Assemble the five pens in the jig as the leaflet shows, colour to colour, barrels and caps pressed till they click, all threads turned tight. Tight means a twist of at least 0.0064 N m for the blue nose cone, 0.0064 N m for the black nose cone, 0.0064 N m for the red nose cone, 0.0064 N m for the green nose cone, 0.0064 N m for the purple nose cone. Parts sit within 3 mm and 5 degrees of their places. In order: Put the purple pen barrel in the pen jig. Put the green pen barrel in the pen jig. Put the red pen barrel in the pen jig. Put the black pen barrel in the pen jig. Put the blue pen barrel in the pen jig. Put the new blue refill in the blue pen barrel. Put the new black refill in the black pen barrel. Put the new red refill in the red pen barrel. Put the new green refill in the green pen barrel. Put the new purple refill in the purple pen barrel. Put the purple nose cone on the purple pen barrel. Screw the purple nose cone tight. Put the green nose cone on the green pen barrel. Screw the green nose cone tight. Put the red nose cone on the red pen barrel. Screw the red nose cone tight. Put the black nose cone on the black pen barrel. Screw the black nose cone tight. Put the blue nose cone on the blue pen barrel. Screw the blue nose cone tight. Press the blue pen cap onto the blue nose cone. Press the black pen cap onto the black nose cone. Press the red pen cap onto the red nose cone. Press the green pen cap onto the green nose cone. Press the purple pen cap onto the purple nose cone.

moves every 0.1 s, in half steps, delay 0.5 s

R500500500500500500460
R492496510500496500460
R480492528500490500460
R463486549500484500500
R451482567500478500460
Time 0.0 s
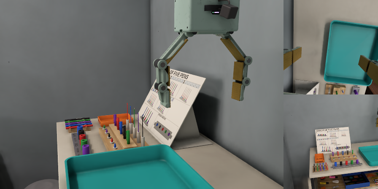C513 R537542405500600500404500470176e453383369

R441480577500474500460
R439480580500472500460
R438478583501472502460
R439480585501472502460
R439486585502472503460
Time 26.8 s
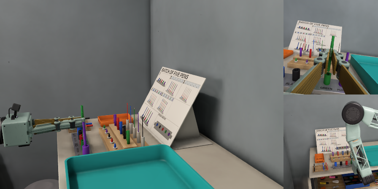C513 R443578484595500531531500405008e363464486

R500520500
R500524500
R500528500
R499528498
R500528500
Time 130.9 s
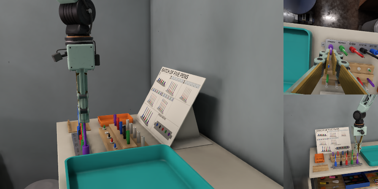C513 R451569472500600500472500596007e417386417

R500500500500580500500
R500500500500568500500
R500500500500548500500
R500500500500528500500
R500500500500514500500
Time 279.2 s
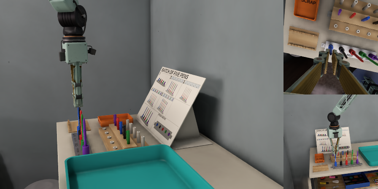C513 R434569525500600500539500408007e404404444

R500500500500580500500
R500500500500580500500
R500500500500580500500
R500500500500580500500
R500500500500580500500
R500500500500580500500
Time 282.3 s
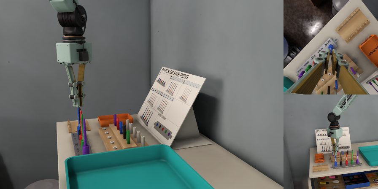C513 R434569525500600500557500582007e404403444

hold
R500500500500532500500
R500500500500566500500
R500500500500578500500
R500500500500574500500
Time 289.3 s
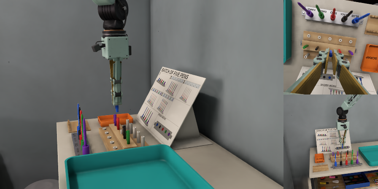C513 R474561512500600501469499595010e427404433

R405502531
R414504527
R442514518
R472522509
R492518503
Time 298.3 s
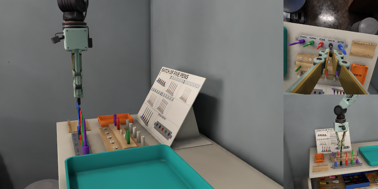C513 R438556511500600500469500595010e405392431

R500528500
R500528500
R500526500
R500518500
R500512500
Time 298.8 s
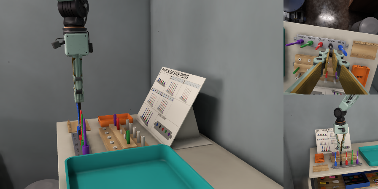C513 R438561512500600500469500595010e406394433

R500508500
R500510500
hold
hold
R499504498
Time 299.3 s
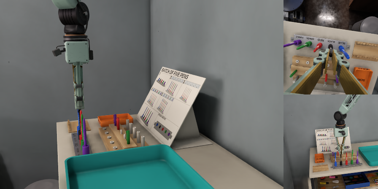C513 R438568512500600500469500595010e407398436

R499500498500500500510
R500500500500500500509
hold
hold
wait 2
R500480500
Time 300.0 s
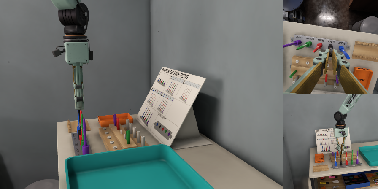C513 R438568512500600500469500595015e407398437

R503460501
R521454505
R543466514
R573488525
R595510530
R602532532
R596546531
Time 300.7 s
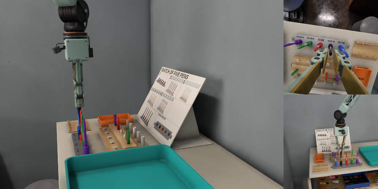C513 R438564512500600500469500595019e407396435

R584558528
R571568522
R549558515
R527542508
R509520503
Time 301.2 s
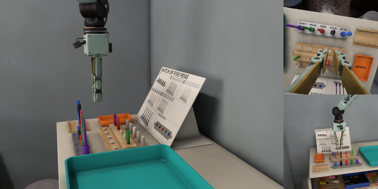C513 R458562518499600499469500595019e418403437

R503508501
hold
hold
R501514502
R500528500
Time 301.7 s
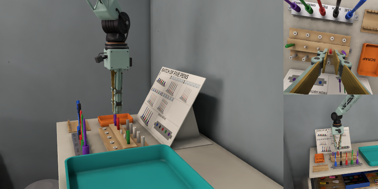C513 R474576523498600499469500595019e430418445

R500536500
R500534500
R501528502
R500520500
R500508500
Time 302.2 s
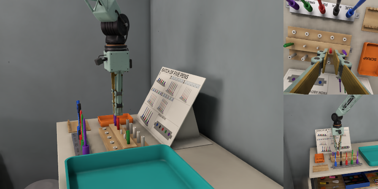C513 R475577523500600500469500595019e430418445

hold
R500500500
R500498500500500500481
hold
R500500500
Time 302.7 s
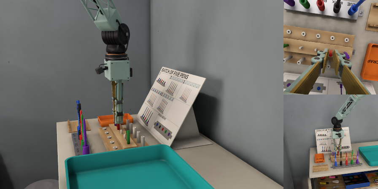C513 R475586523500600500469500595019e431423448

hold
hold
hold
hold
hold
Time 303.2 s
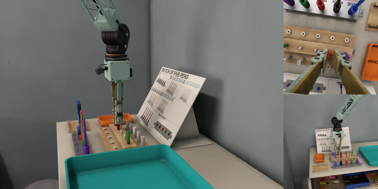C513 R475587523500600500469500595019e431423448

R500482500
R500462500
R498444497
R495438496
R491422494
R485410488
R471412479
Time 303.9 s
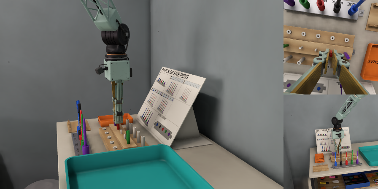C513 R475586523500600500469500595010e431422447

R456424467
R442446454
R431466445
R425486442
R424496441
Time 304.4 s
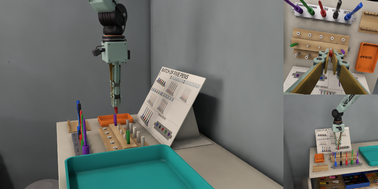C513 R473566522500600501469499595010e426410440

R427504443
R436506449
R457514469497500502500
R479522483
R494520495
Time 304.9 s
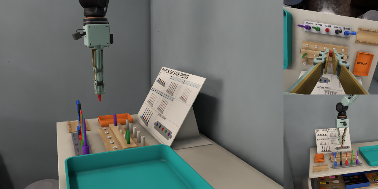C513 R457552509501600501469499595010e414393428

hold
hold
R500510500
R501518502
R501524502
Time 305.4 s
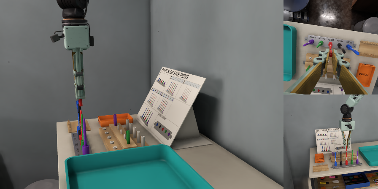C513 R442555499501600500469500595010e407386423

R500524500
R500526500
R500526500
R500528500
R500526500
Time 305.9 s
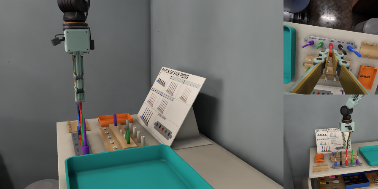C513 R442558499500600500469500595010e408388425

R500520500
R500510500
R500508500
R500508500
R500510500
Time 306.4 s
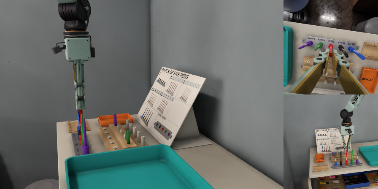C513 R442565499500600500469500595010e409392429

hold
hold
R500504500
R500500500500500500510
R500500500500500500509
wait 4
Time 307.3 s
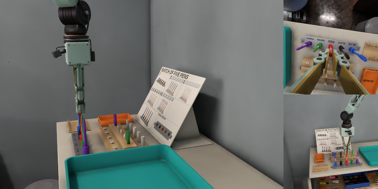C513 R442568499500600500469500595010e410393430

R500480500
R503462501
R519454499
R538466496
R566486484
R587502472
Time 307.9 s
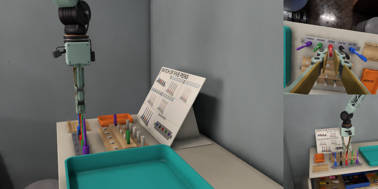C513 R442568499500600500469500595019e410393430

R600514466
R599518464
R593530466
R588542469
R577556474
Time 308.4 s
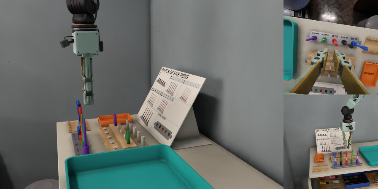C513 R453559496500600500469500595019e413390424

R565560478
R543552485
R525536490
R508518497
hold
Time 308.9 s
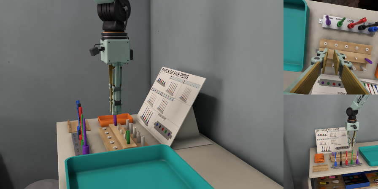C513 R479567487498600500469499595019e430396422

hold
R500500500
R500502500
R500514500
R500526500
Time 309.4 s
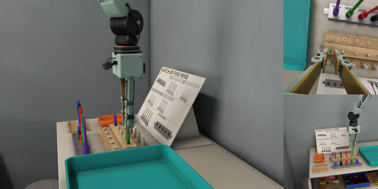C513 R487577484499600500469500595019e439404424

R500536500
R500536500
R500528500
R500516500
R500508500
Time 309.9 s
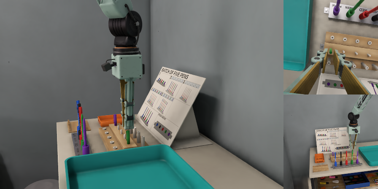C513 R487578484500600500469500595019e439404425

hold
hold
R500498500500500500481
hold
hold
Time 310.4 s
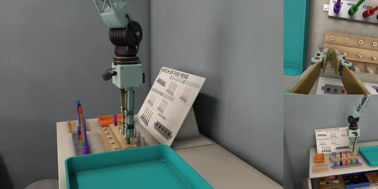C513 R487586484500600500469500595019e442409428

hold
hold
hold
hold
hold
R500482500
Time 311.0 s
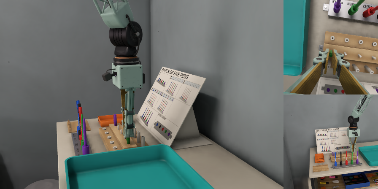C513 R487587484500600500469500595010e442409428

R500462500
R497444499
R494436502
R487422499
R481412501
R464412500
R446424503
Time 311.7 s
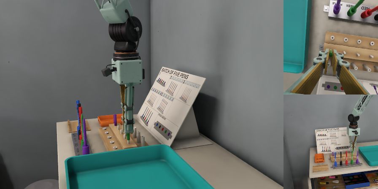C513 R487581484500600500469500595010e441406426

R427444503
R412466502
R405486502
R403498500
R409504501
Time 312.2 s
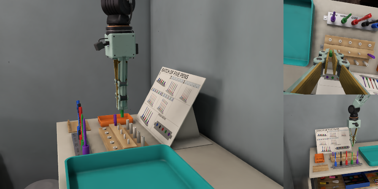C513 R481559484501600501469499595010e431393417

R419506502
R446514503
R474522501
R493518500
hold
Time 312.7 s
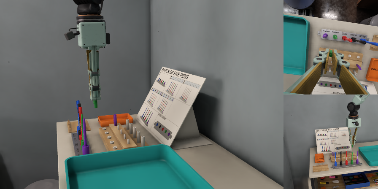C513 R459552485502600500469500595010e415383414

R500500500
hold
hold
hold
R500510500
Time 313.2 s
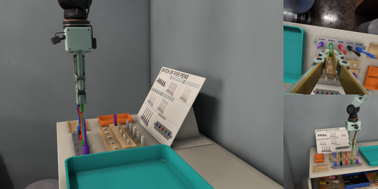C513 R447556485500600500469500595010e409383416

R500518500
R500524500
R499524498
R500526500
R500528500
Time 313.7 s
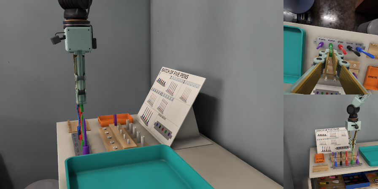C513 R447556485500600500469500595010e410383416

R500528500
R500526500
R500518500
R500512500
R500508500
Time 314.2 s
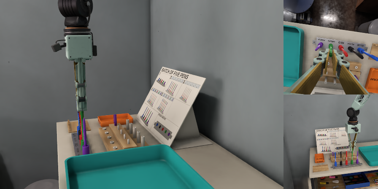C513 R446563485500600500469500595010e411386420

R500508500
R500510500
hold
hold
R500504500
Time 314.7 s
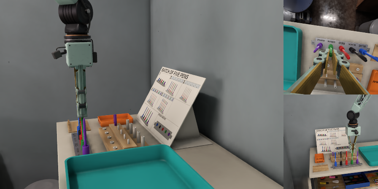C513 R446568485500600500469500595010e413389423

R500500500500500500510
R500500500500500500509
hold
hold
hold
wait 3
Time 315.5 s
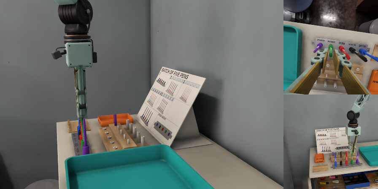C513 R446568485500600500469500595020e413389423

R500482500
R501464502
R511456509
R524464525
R533482552
R537498579
R538512595
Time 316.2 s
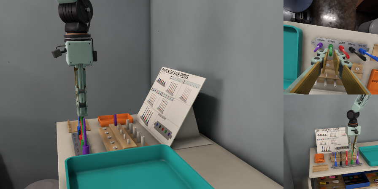C513 R447565485500600500469500595019e413388422

R539512597
R540514594
R540522594
R537534591
R536546585
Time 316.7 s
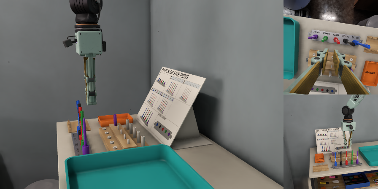C513 R454559499500600499469500595019e414390424

R531556574
R525560562
R518550544
R514536527
R508518512
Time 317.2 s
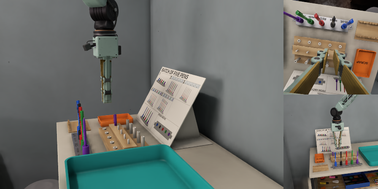C513 R465565524499600498469502595019e421408440

hold
hold
hold
R498514501
R498526501
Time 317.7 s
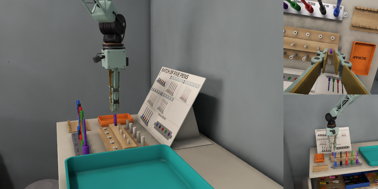C513 R471577536499600499469501595019e426424452

R500536500
R502536499
R500528500
R500518500
R499508498
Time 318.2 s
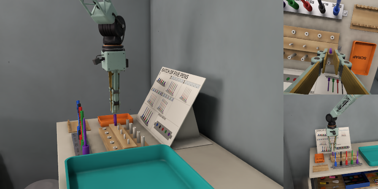C513 R471578536500600500469500595019e426424452

hold
hold
R500500500500500500481
hold
hold
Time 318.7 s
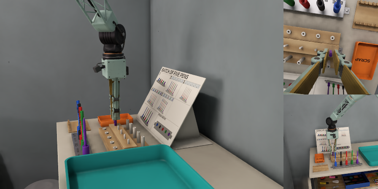C513 R471587536500600500469500595019e428429454

hold
hold
hold
hold
hold
R500480500
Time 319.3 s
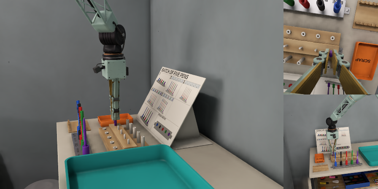C513 R470587536500600500469500595010e428429454

R500460500
R498442494
R498434489
R495420482
R492408474
R486412459
R482426442
